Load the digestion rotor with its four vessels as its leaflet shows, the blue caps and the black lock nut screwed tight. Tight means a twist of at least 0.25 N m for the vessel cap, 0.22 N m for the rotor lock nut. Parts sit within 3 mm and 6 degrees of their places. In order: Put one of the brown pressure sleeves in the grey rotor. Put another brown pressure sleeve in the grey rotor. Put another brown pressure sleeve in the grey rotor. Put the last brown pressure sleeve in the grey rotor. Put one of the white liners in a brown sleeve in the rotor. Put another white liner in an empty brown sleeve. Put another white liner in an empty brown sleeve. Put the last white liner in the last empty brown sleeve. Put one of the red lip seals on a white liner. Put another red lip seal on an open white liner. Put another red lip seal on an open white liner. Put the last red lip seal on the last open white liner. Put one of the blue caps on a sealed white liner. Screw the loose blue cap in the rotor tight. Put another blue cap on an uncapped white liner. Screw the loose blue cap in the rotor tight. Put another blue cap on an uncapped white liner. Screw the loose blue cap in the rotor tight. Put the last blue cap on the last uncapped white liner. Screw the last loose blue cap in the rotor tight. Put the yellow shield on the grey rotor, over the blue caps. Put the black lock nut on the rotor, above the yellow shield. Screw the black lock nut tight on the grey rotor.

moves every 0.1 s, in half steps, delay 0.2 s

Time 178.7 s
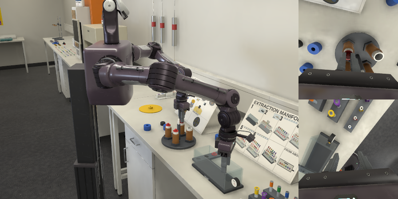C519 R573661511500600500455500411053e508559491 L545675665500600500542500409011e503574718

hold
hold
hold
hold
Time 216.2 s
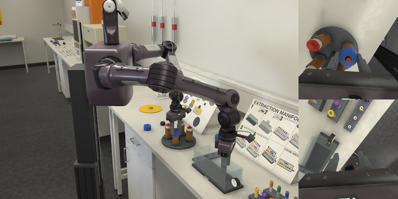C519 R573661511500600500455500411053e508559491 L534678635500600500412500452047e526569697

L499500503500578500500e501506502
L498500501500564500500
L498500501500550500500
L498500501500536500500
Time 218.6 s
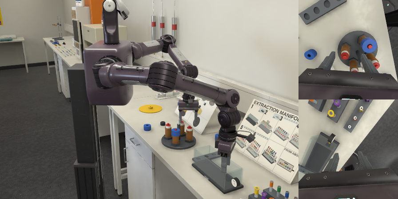C519 R573661511500600500455500411053e508559491 L557665640499600500400499504072e525560697

L584520525499466498500
L581526524501466497500
L581532527501464497500
L580538525499466498500
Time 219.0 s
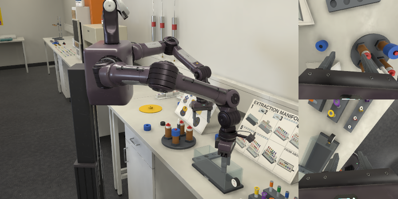C519 R573661511500600500455500411053e508559491 L576670645499600500403499478072e529564691

L578544526500466500500
L573546524502466499500
L559546519501470497500
L544546516499476498500
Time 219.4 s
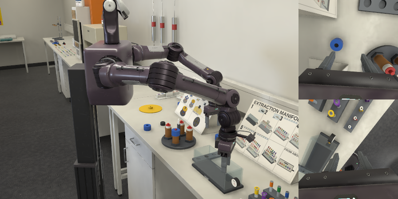C519 R573661511500600500455500411053e508559491 L594679650499600500412499453072e534573679

L523540511499486498500
L509530504
L499514503
L496502502
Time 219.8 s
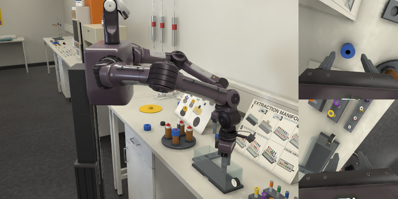C519 R573661511500600500455500411053e508559491 L601689652499600499418499443072e536582669

hold
hold
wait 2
L492498502
hold
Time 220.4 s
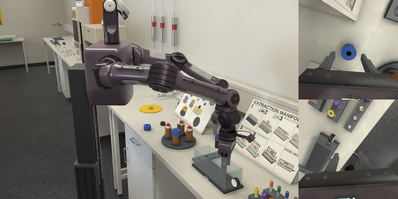C519 R573661511500600500455500411053e508559491 L601689652500600499418500443072e536583669

hold
L495498503
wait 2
L494516501
L494534501
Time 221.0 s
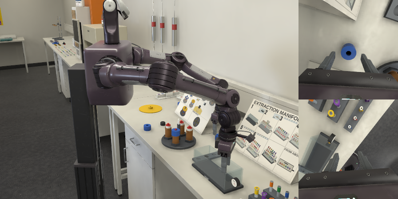C519 R573661511500600500455500411053e508559491 L601689653500600499418500443072e536582669

L493538499
L495528498502500499460
L494514501502500499460
L492502502500500500460
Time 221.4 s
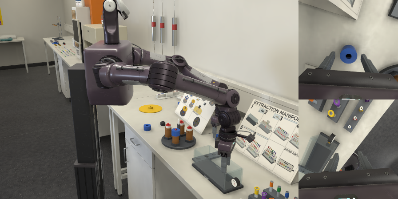C519 R573661511500600500455500411053e508559491 L600696653500600500418500443072e535588664

L493498504500500500460
L493498504500500500460
L494498501499500498490
L494496501499498498490
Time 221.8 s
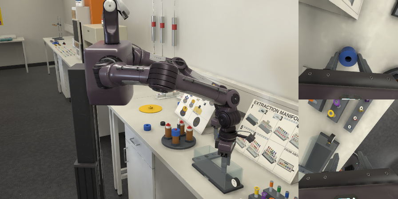C519 R573661511500600500455500411053e508559491 L600697653500600500418500443047e535589663

L494484501500488500490
L493472499500474500500
L484462490500454500500
L476460483500440500500
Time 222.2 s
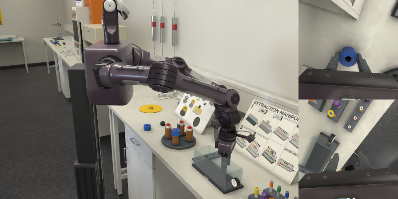C519 R573661511500600500455500411053e508559491 L601695652500600500422500438047e535587666

L472460476500430500500
L467464470498426501500
L466464468498424501500
L465466471501424502500
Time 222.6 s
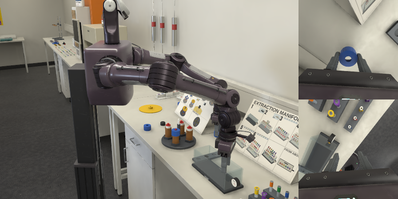C519 R573661511500600500455500411053e508559491 L596687648501600500459500409047e534583676

L462466474501424502500
L460464478500424500500
L458462488500424500500e490496525
L455462496500424500500e489492528
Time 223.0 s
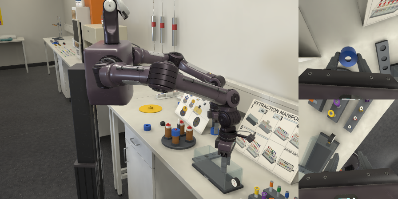C519 R573661511500600500455500411053e508559491 L588679641500600500522500403047e532583682

L454466498498424501500e493478526
L452470502498424501500e493468526
L449472506500424500500e491466527
L445476507501424502500e488472526
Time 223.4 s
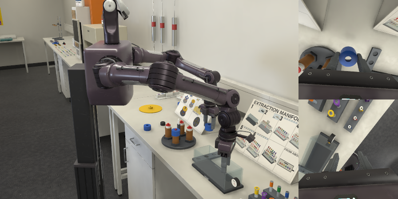C519 R573661511500600500455500411053e508559491 L580672640500600500567500425047e529579690

L446478509499424503500e488480524
L447478511500424500500e486476525
L445480512500424500500e482484527
L445484512500424500500e483484524
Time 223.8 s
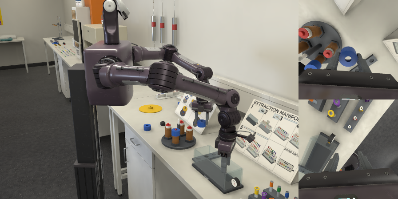C519 R573661511500600500455500411053e508559491 L569667641500600500597500474047e525573698

L449492510499430503500e487488518
L456500506499442503500
L467512505500464500500
L479520504500484500500
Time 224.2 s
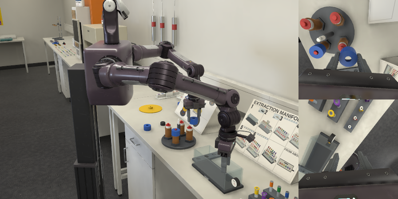C519 R573661511500600500455500411053e508559491 L558665644500600500596500528047e521571703

L490514503
L496504500
hold
hold
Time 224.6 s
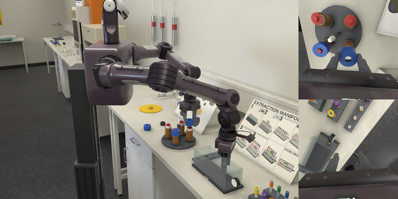C519 R573661511500600500455500411053e508559491 L554668644500600500592500539047e520572704

hold
hold
L500498500
hold
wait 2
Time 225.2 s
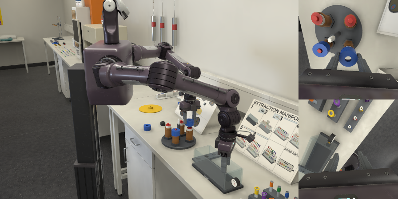C519 R573661511500600500455500411053e508559491 L554668644500600500592500539047e520572704

L498500501
L496502502
L496508502
L498512501
L498516501
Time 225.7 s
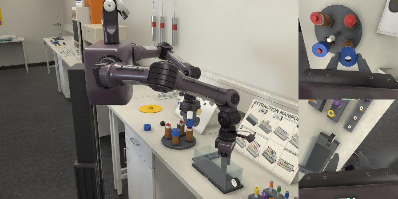C519 R573661511500600500455500411053e508559491 L554669644500600500592500539047e520573704

L498522501
L498526501
L496524502
L496516502
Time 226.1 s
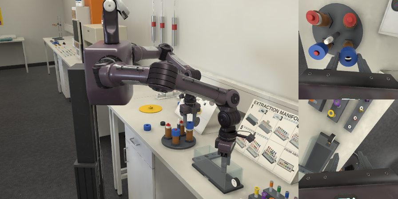C519 R573661511500600500455500411053e508559491 L555674644500600500592500539047e520575703

L497508499
L497504499
hold
hold
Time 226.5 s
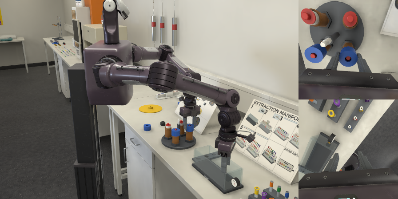C519 R573661511500600500455500411053e508559491 L554676644500600500592500539047e521576703

L498500501
L498500501500504500500
L498500501500524500500
L498500501500548500500
L498500501500576500500e511484490
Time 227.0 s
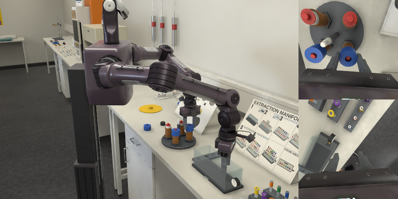C519 R573661511500600500455500411053e508559491 L554676644500600500593500536047e521576703

L498502501500598500500
L498502501500608500500
L498502501500610500500
L498502501499610498500e510484488
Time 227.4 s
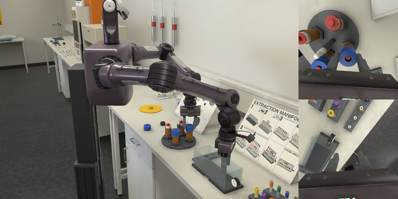C519 R573661511500600500455500411053e508559491 L555676644500600500594500465047e522573702

L498502501499610498500
L497502499500610500500
L497502499500610500500e512482485
L497502499500610500500
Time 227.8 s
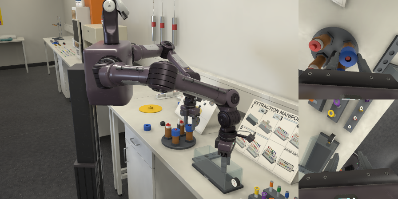C519 R573661511500600500455500411053e508559491 L555676644500600500546500411047e523569700

L497502499499608498500
L497502499499608498500e505496493
L497502499500610500500e505502493
L498502501500610500500e502506499
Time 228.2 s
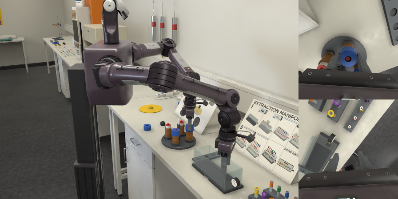C519 R573661511500600500455500411053e508559491 L555676644500600500456500410047e524566699

L498502501500610500500
L496502502500610500500e502504499
L496502502500610500500
L496502502500610500500e502502499
